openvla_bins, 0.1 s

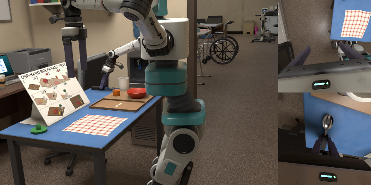R -269 -43 2269, -35 87 35, -27 26 -93, 27. L -234 -84 1193, 4 96 26, 17 -27 95, 128. Base. Camera 1331, -4 -96 -26

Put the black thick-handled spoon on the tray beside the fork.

128 126 127 128 128 128 45 128 128 128 128 128 128 255 128 128 128
